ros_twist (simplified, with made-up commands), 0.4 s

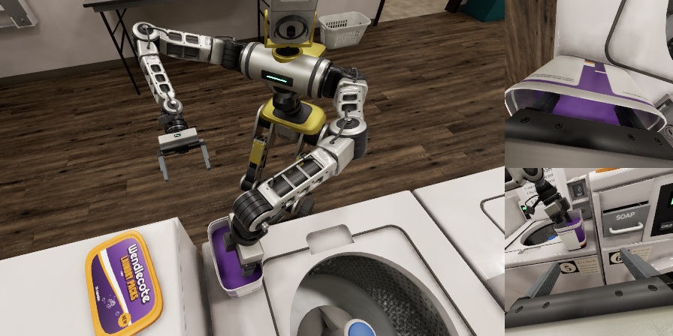R 523 -73 122, 62 71 -34, 76 -66 0, 110. L 639 171 64, 16 -13 -98, 65 76 0, 88. Camera 795 327 685, -52 -34 -79, -51 86 -4

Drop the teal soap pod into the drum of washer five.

right_twist: {linear: {x: 0.000, y: 0.000, z: 0.000}, angular: {x: 0.00, y: 0.00, z: 0.00}}
right_gripper: {position: 0.110}
left_twist: {linear: {x: 0.015, y: -0.013, z: -0.089}, angular: {x: 0.00, y: 0.00, z: 0.00}}
left_gripper: {position: 0.088}
